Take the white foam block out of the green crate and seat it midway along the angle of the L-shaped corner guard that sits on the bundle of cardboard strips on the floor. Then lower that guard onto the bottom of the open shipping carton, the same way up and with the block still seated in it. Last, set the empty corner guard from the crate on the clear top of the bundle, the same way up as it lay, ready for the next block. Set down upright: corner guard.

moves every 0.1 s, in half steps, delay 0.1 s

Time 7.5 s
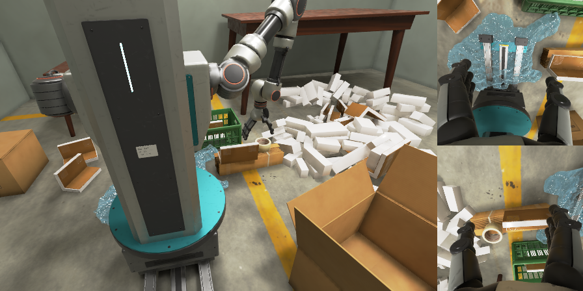C533 R547646501500600500402500481126t500425645i523574647m500574647r477574647e564505489 L435623523500600500598500519126t500576645i523426647m500426647r477426647e357569497

hold
R500496500 L500496500
R500484500e500484500 L500484500e500484500
R500468500e502468501 L500468500e500468500
R500456500e500456500 L500456500e500456500
R500448500e493448496 L500448500e500452500
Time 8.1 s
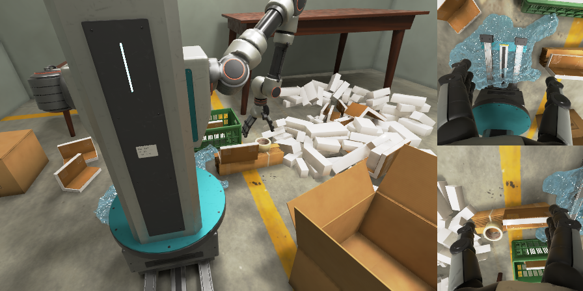C533 R547641501500600500402500481126t500425645i523574647m500574647r477574647e564501488 L435618523500600500598500519126t500576645i523426647m500426647r477426647e357565497

R500452500e495450497 L500452500e500456500
R500456500e498456499 L500456500e500458500
R500462500e502460501 L500462500e500460500
R500460500e502462501 L500460500e500460500
R500460500e500460500 L500460500e500460500
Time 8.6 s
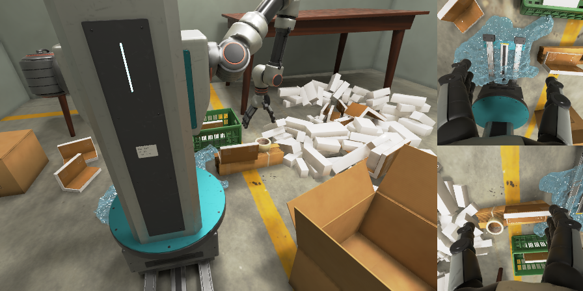C533 R547628501500600500402500481126t500425645i523574647m500574647r477574647e563488488 L435606523500600500598500519126t500576645i523426647m500426647r477426647e357553497

R500460500e499460502 L500460500e500460500
R500464500e503466504 L500464500e500462500
R500476500e509476504 L500476500e500468500
hold
hold
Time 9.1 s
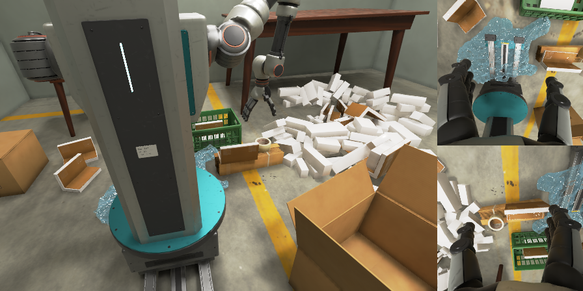C533 R547619501500600500402500481126t500425645i523574647m500574647r477574647e564479489 L435597523500600500598500519126t500576645i523426647m500426647r477426647e357542497

hold
hold
hold
hold
Re489496508
Re481496515
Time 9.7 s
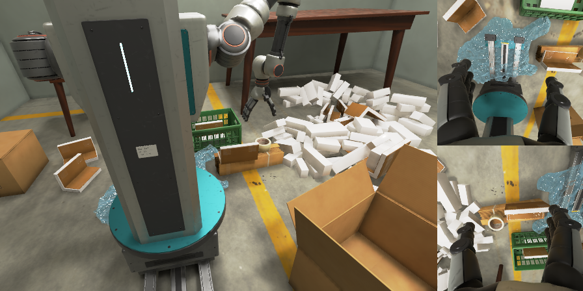C533 R547620501500600500402500481126t500425645i523574647m500574647r477574647e564479489 L435597523500600500598500519126t500576645i523426647m500426647r477426647e357542497

Re481496515
hold
Re488498510
hold
Re489500508
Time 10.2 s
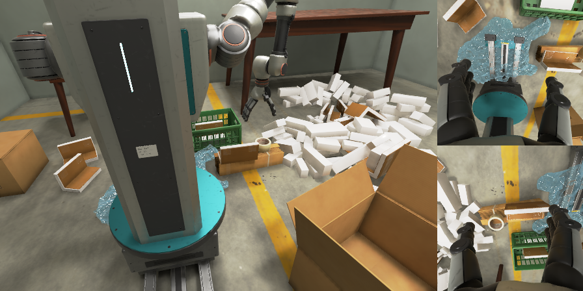C533 R547619501500600500402500481126t500425645i523574647m500574647r477574647e560478492 L435597523500600500598500519126t500576645i523426647m500426647r477426647e357542497

hold
L500498500
hold
hold
hold
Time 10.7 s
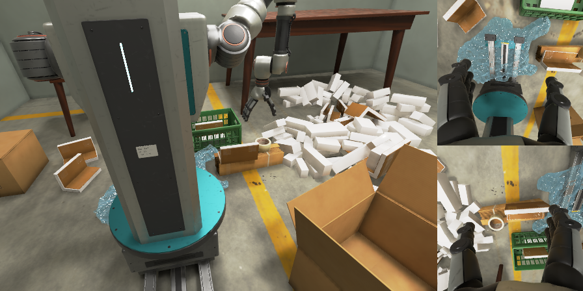C533 R547620501500600500402500481126t500425645i523574647m500574647r477574647e559478493 L435597523500600500598500519126t500576645i523426647m500426647r477426647e357542497

Re506506501
Re498500504
Re523510489
Re540516478
Re562522462
Re590534440
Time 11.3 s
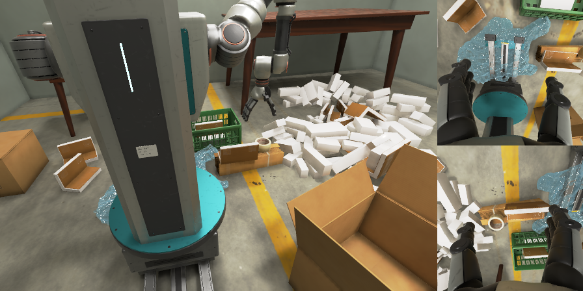C533 R547620501500600500402500481126t500425645i523574647m500574647r477574647e559479493 L435597523500600500598500519126t500576645i523426647m500426647r477426647e357542497

Re548518470
R500498500t500502500i500498500m500498500r500498500e521508486 L498500499t500498500i500502500m500502500r500502500
R496482504500506500500t500507500i500492500m500492500r500492500e496482487 L486502497500502500500t500492500i500508500m500508500r500508500
R496464503499510497500t500512500i500488500m500488500r500488500e473466487 L467504495500506500500t500488500i500512500m500512500r500512500
R484438514501518498500t500511500i500489500m500489500r500489500e464444473 L439510492500508500500t500489500i500511500m500511500r500511500
R476414521500526500500t500509499i500490499m500490499r500489499e532454422 L420510489500510500500t500491500i500511500m500511500r500511500
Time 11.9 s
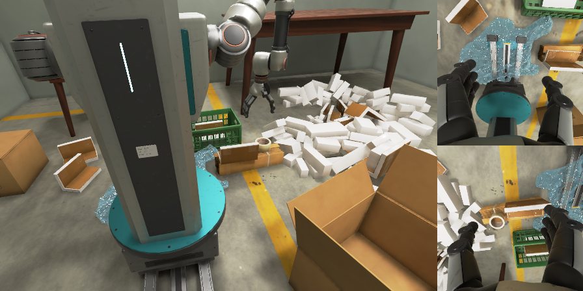C533 R546614503500600500401500487113t500433646i523564647m500564647r477564647e557475491 L430598522500600500599500516113t500567645i523436647m500436647r477436647e353542496

R477402524498528499500t500507499i500489499m500489499r500489499e630504361 L406512487500514500500t500493500i500511500m500511500r500511500
R492390534499534493500t500506500i500489500m500489500r500489500e655534343 L402514487500516500500t500494500i500511500m500511500r500511500
R498384544504538488500t500506500i500488500m500488500r500488500 L400512486499514502500t500494500i500504500m500504500r500504500
R482402531500532496500t500507500i500487500m500487500r500487500e513484446 L398514485497514501500t500493500i500504500m500504500r500504500
R477430520496522498500t500509500i500488500m500488500r500488500e502488474 L396518488498514499500t500496500i500500499m500500499r500500499
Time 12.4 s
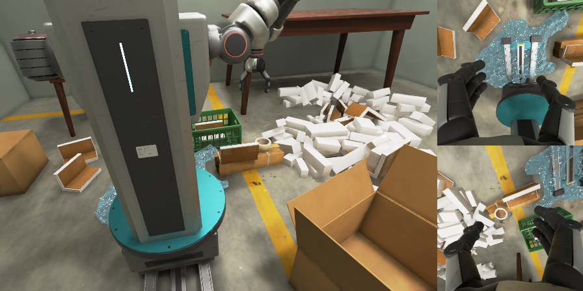C533 R539587509500600502401500514087t500443645i523547647m500547647r477547647e575471464 L404601519500600501600500503091t500557646i523449647m500449647r477449647e331543485

R485452513497514501500t500510500i500488500m500488500r500488500 L399514488500514500500t500497500i500505500m500505500r500505500
R493476505t500510499i500489500m500489500r500490500 L400512486499514502500t500501499i500501500m500501500r500501500
R496492503t500510500i500495500m500495500r500495500 L398514485499516502500t500496499
Rt500510500i500496500m500496500r500496500 L400516486499516502500t500490500i500504500m500504500r500504500
Rt500510500 L400514486500514500500t500498500i500499500m500499500r500499500
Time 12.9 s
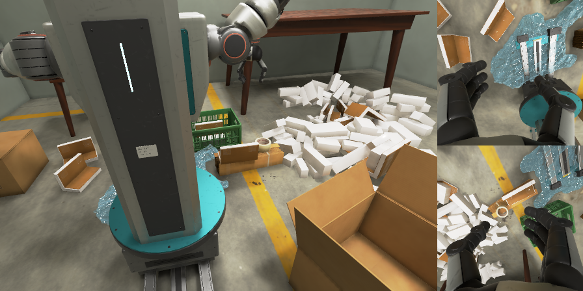C533 R536579512500600500403500523060t500455645i523533647m500533647r477533647e575469459 L376605515500600500599500488084t500553645i523451647m500451647r477451647e311543468

Rt500503500i500499500m500499500r500499500 L405512488500512500500t500499500i500499500m500499500r500499500
Rt500506499i500495499m500495499r500495499 L414512488499512502500i500498500m500498500r500498500
Rt500502500i500499500m500499500r500499500 L436510490499510502500
R500500500t500505500 L456506494500506500500
Rt500502500i500501500m500501500 L477502497
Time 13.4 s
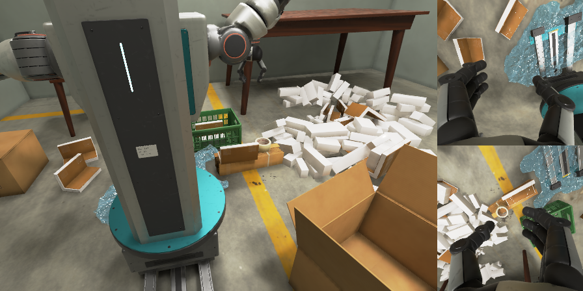C533 R536579511500600500403500523049t500463645i523530646m500530646r477530646e575469459 L354608512500600500597500478082t500551645i523451647m500451647r477451647e299542451

Rt500510498i500496499m500496499r500496499
Rt500502500i500501500m500501500r500501500
Rt500503500i500499500m500499500r500499500
Rt500499501i500502501m500502501r500502501
B501500496
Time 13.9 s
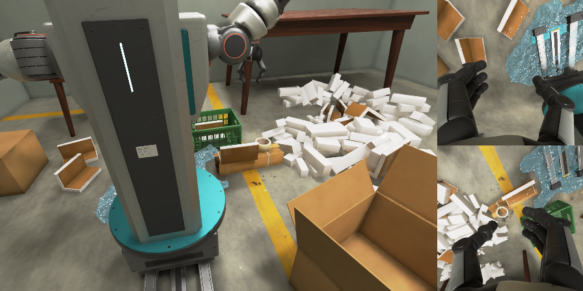C533 R536579511500600500403500523044t500468645i523530646m500530646r477530646e575469459 L352609511500600500597500477082t500551645i523451647m500451647r477451647e298542449

B503500489
B505500480
B508500471
B510500463
B512501456
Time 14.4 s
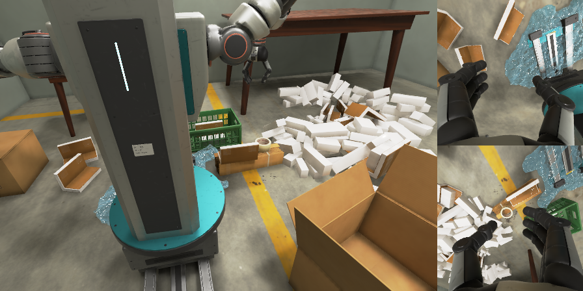C533 R543579508500600500404500529046t500467645i523531647m500531647r477531647e578469454 L360608521500600500596500470082t500551645i523451647m500451647r477451647e301542459

B514502449
B516502442
B518502436
B520504431
B521506427
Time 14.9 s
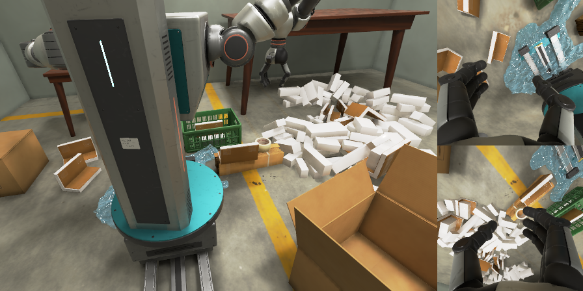C533 R562579493500600500413500549046t500467645i523531647m500531647r477531647e584469435 L385608545500600500587500451082t500551645i523451647m500451647r477451647e313542496

B522507424
B522509421
B522510419
B522511418
B521513419
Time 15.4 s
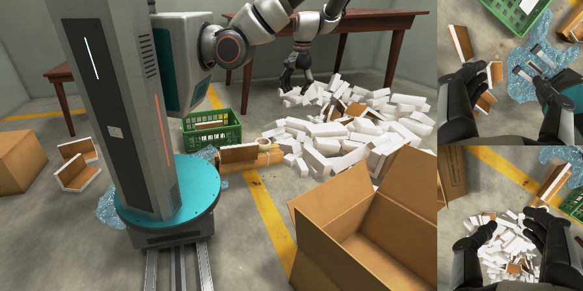C533 R577579469500600500431500573046t500467645i523531647m500531647r477531647e582469406 L424609570500600500569500427082t500551645i523451647m500451647r477451647e341542544

B520515420
B518515422
B516514425
B514514429
B512515433
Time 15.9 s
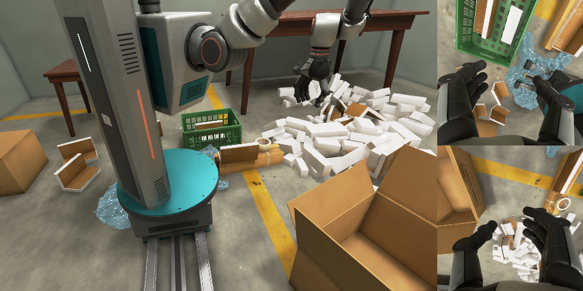C533 R581579440500600500456500590046t500467645i523531647m500531647r477531647e567469379 L465609582500600500544500410082t500551645i523451647m500451647r477451647e379542582

B511514438
B509512445
B506511452
B505509459
B504507467
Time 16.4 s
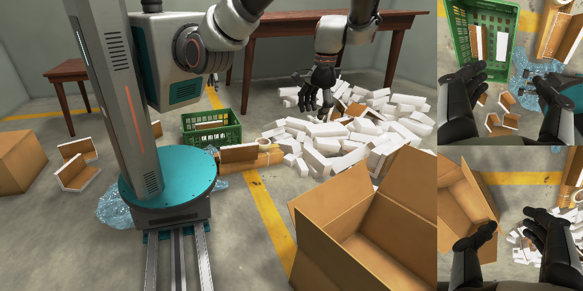C533 R576579418500600500476500597046t500467645i523531647m500531647r477531647e549469361 L493608582500600500524500403082t500551645i523451647m500451647r477451647e411542601

B503506475
B502504483
B501502492
hold
hold
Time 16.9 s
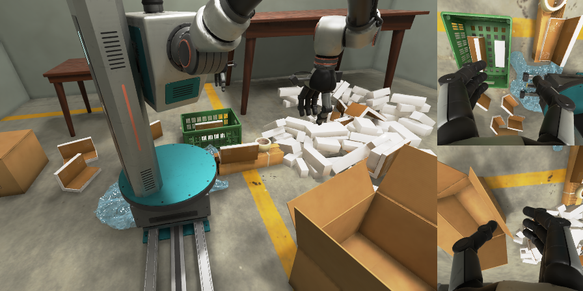C533 R574579412500600500483500599046t500467645i523531647m500531647r477531647e541469355 L502609581500600500517500401082t500551645i523451647m500451647r477451647e423542606

E503500
E520498
E548496
E581493
E611491
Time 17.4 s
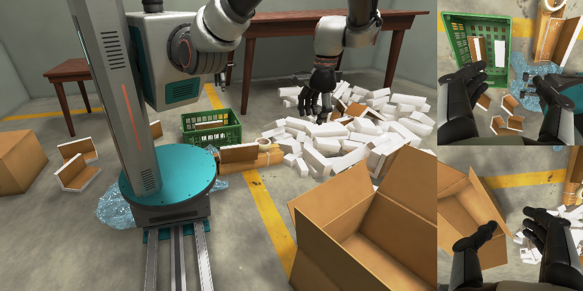C533 R574579412500600500483500598046t500467645i523531647m500531647r477531647e541469355 L502609581500600500517500401082t500551645i523451647m500451647r477451647e423542606

E633489
E645488
E645488
E633489
E611490
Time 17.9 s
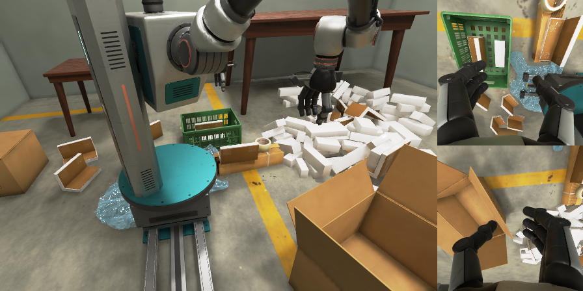C533 R574579412500600500483500598046t500467645i523531647m500531647r477531647e541469355 L502609581500600500517500401082t500551645i523451647m500451647r477451647e423542606

E580493
hold
hold
hold
hold
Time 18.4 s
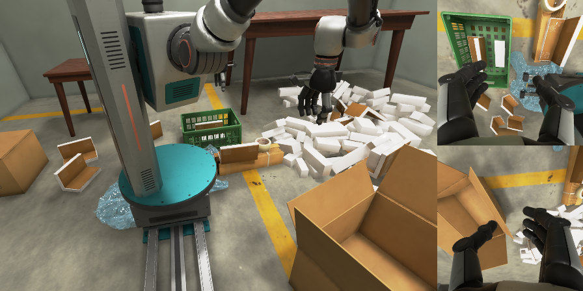C533 R574579412500600500483500598046t500467645i523531647m500531647r477531647e541469355 L502609581500600500517500401082t500551645i523451647m500451647r477451647e423542606

hold
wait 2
L494518506498500499500
L486540513494500499500
L477564522491498500500
L472582528489498499500
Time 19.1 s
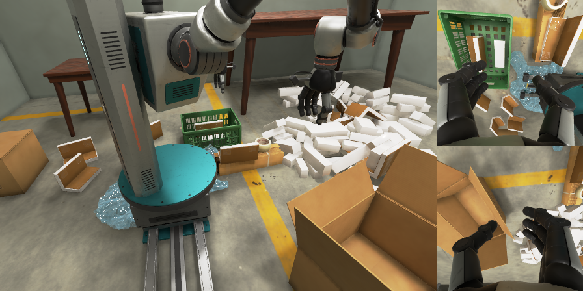C533 R574579412500600500483500598046t500467645i523531647m500531647r477531647e541469355 L500614583500600497517497402082t500551645i523451647m500451647r477451647e420545606

L468594535486500497500
L465598536487500495500
L463598535487498495500
L465600536487498495500
L466600534486498497500
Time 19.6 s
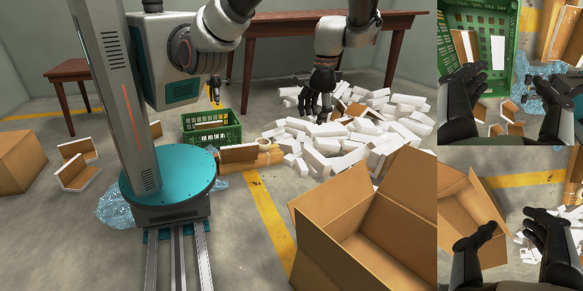C533 R574579412500600500483500598046t500467645i523531647m500531647r477531647e541469355 L492638591502599485518485403082t500551645i523451647m500451647r477451647e413552604

L467600532488498498500
L473600526488500496500
L478600520490500497500
L485596510495498497500
L491592504e526546480
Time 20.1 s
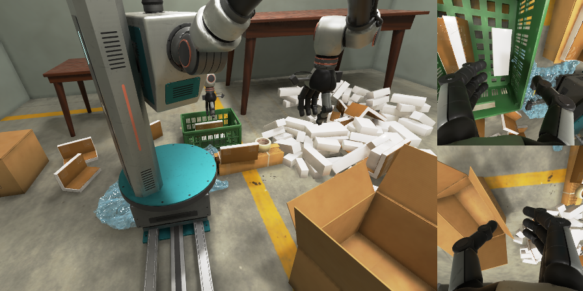C533 R574579412500600500483500598046t500467645i523531647m500531647r477531647e541469355 L484665599504596473518473406082t500551645i523451647m500451647r477451647e413565600

L496588498
L501582494
L504566493
L502546496
L501524498
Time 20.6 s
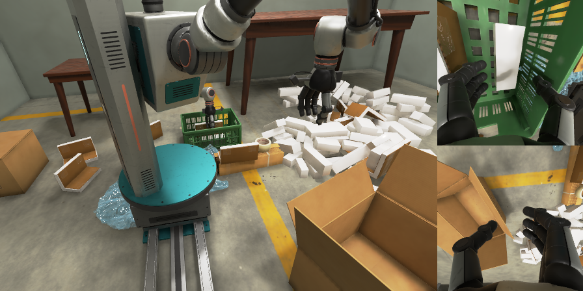C533 R574579412500600500483500598046t500467645i523531647m500531647r477531647e541468355 L483688598505596472519472406082t500551645i523451647m500451647r477451647e421578593

hold
hold
hold
hold
hold
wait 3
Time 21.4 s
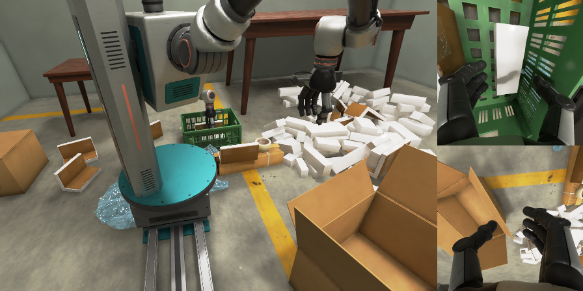C533 R574579412500600500483500598046t500467645i523531647m500531647r477531647e541468355 L483691598505596473519472406082t500551645i523451647m500451647r477451647e422580592

L502514496
L502530492
L503542490500502500500
L501546494
L500546496
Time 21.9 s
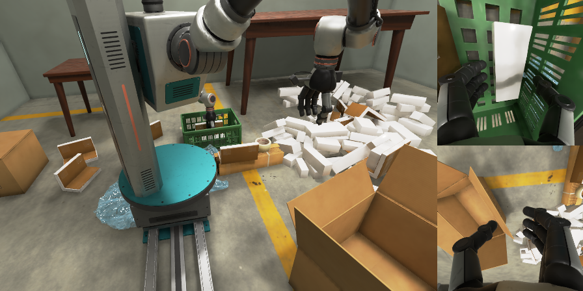C533 R574579412500600500483500598046t500467645i523531647m500531647r477531647e541468355 L484698597505596472518472406082t500551645i523451647m500451647r477451647e425584589

L499544497
L501540498
L501532498
L500516500
L500504500
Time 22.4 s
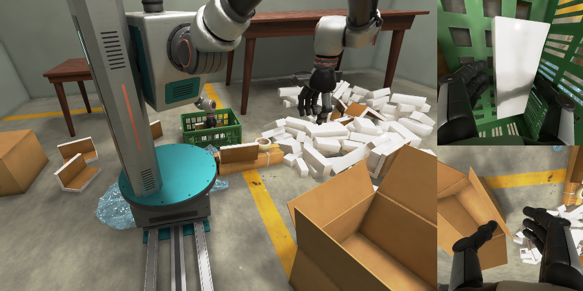C533 R574579412500600500483500598046t500467645i523531647m500531647r477531647e541468355 L484708596505596472518472406082t500551645i523451647m500451647r477451647e431592581

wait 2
Lt500494500i500505500m500505500r500505500
hold
Li500505500m500505500r500505500
Li500505500m500505500r500505500
Li500505500m500505500r500505500
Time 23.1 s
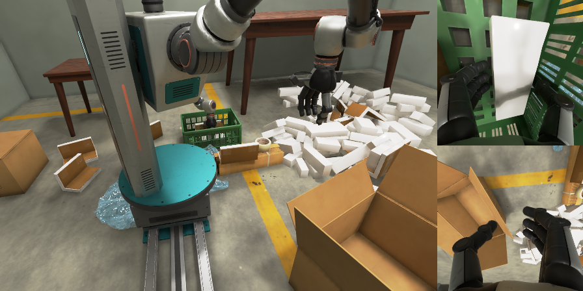C533 R574579412500600500483500598046t500467645i523531647m500531647r477531647e541468355 L484708596505596473518472406073t500546645i523455647m500455647r477455647e432592581

Li500505500m500505500r500505500
Lt500496500i500505500m500505500r500505500
Li500505500m500505500r500505500
Lt500501500i500505500m500505500r500505500
Lt500498500i500501500m500501500r500501500
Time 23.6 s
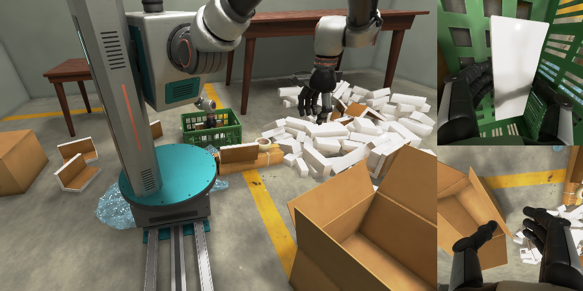C533 R574579412500600500483500598046t500467645i523531647m500531647r477531647e541468355 L484708596505596473518472406066t500544645i523461647m500461647r477461647e432592581

Lt500495500i500501500m500501500r500501500
hold
L502490501t500494500i500501500
L501474503i500502500m500502500r500502500
L499452502i500503499m500503499r500503499
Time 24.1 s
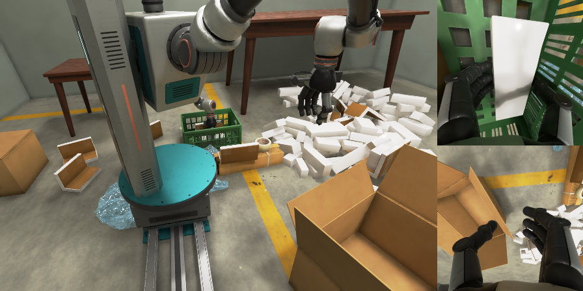C533 R574579412500600500483500598046t500467645i523531647m500531647r477531647e541469355 L484707596505596473518472406064t500543645i523462647m500462647r477462647e431592582

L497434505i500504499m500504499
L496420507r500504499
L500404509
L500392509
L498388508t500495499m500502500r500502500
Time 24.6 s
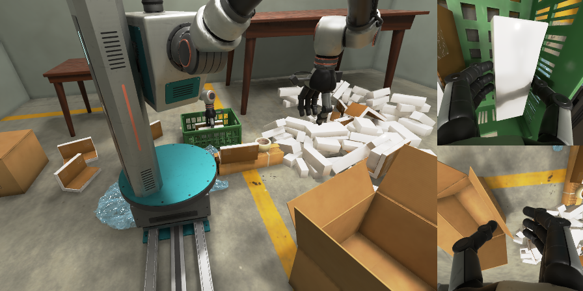C533 R574579412500600500483500598046t500467645i523531647m500531647r477531647e541469355 L483685598505596474518473405061t500542645i523463646m500463646r477464646e418574596

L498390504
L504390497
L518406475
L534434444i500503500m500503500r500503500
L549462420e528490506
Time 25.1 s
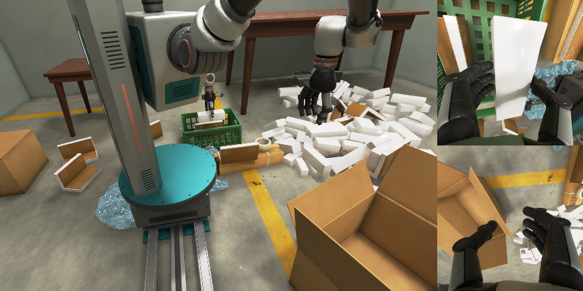C533 R574579412500600500483500598046t500467645i523531647m500531647r477531647e541469355 L485659596506596474518473405060t500540645i523463646m500463646r477463646e410561601

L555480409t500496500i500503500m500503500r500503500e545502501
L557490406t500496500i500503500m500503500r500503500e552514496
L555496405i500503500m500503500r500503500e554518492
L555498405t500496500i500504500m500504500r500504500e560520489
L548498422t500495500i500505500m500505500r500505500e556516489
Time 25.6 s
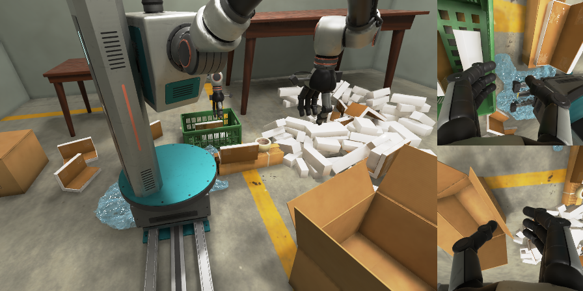C533 R574579412500600500483500598046t500467645i523531647m500531647r477531647e541469355 L499654572505596473518473406051t500536644i523467646m500467646r477467646e422563601

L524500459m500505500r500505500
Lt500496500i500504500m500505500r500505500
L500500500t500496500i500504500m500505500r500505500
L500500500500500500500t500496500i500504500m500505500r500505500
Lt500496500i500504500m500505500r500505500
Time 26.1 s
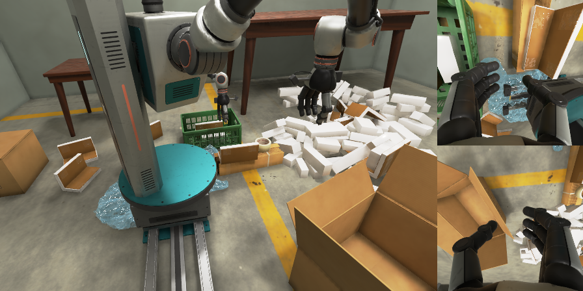C533 R574579412500600500483500598046t500467645i523531647m500531647r477531647e541469355 L505653562505596473518473406039t500531645i523473646m500474646r477474646e429565600

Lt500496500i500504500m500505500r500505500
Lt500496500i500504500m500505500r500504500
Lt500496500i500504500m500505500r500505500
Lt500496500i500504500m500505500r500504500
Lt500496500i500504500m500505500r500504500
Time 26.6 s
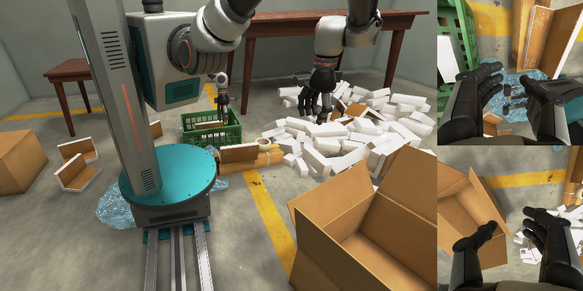C533 R574579412500600500483500598046t500467645i523531647m500531647r477531647e541469355 L505653562505596473518473406027t500526645i523479646m500481646r477481646e429565600

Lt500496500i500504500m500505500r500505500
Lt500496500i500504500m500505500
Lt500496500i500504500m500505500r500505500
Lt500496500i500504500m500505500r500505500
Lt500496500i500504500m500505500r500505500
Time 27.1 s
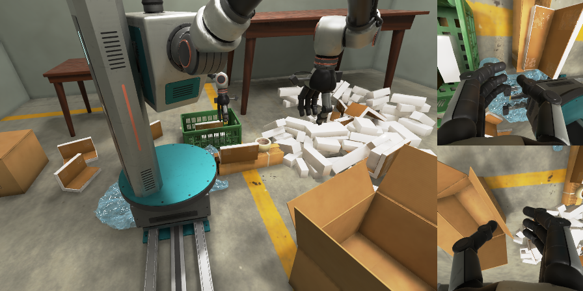C533 R574579412500600500483500598046t500467645i523531647m500531647r477531647e541469355 L505653562505596473518473406015t500520644i523485646m500488647r477487646e429565600

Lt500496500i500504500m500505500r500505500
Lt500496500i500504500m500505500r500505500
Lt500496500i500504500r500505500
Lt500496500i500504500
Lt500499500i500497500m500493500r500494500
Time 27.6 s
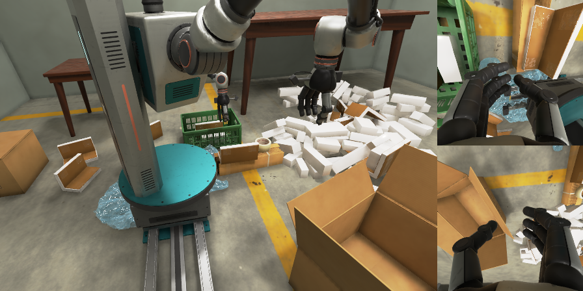C533 R574579412500600500483500598046t500467645i523531647m500531647r477531647e541469355 L505653562505596473518473406003t500515644i523490646m500495647r477494647e429565600

L494504511504500500500t500506500i500491500m500486500r500487500
L488508527512500502500t500512500i500485500m500482500r500482500
L479512548520500504500t500517500i500482500m500480500r500480500
L471518564527500505500t500519500i500481500m500481500r500481500
L465522574530500507500t500520500i500481500m500480500r500480500
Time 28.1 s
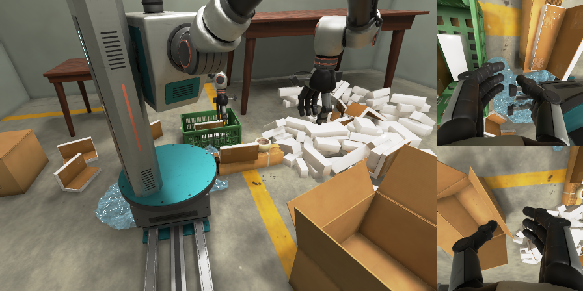C533 R574579412500600500483500598046t500467645i523531647m500531647r477531647e541469355 L502656570503599484519484403032t500525645i523476646m500476647r477476647e427563601

L462524580535500507500t500520500i500481500m500481500r500480500
L462524580536498508500t500517500i500484500m500484500r500484500
L463528578536498508500
L470536570533500506500
L474548557531500505500
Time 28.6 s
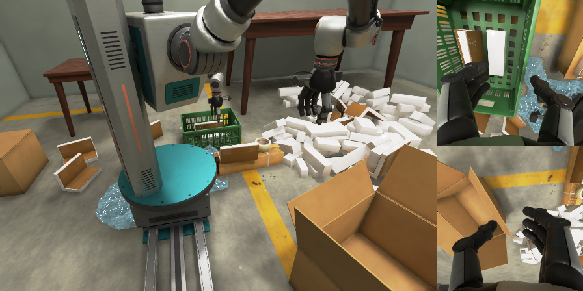C533 R574579412500600500483500598046t500467645i523531647m500531647r477531647e541469355 L492662590497599512520513403076t500547645i523454647m500454647r477454647e426561602

L481560544520500504500
L485572533
L491580520
L496580512
L499566506
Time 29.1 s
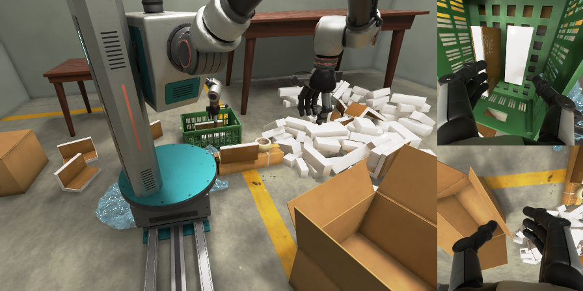C533 R574579412500600500483500598046t500467645i523531647m500531647r477531647e541469355 L487679601494596526519527406080t500550645i523452647m500452647r477452647e430568598

L499546502
L500524500
L500508500
hold
hold
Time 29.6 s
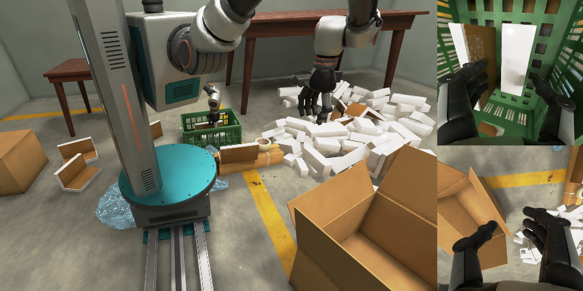C533 R574579412500600500483500598046t500467645i523531647m500531647r477531647e541469355 L487690602494596527519527406080t500550645i523452647m500452647r477452647e433574594

L500500500
hold
hold
hold
L498500499
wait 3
L500516504
L501532507503502499500
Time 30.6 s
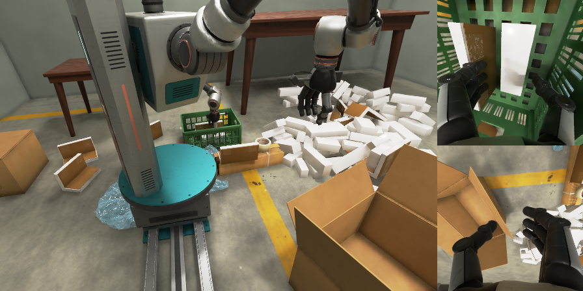C533 R574579412500600500483500598046t500467645i523531647m500531647r477531647e541469355 L487690602494596527519527406080t500550645i523452647m500452647r477452647e433574594

L501542507
L501546507
L501548503
L501544503
L499538502
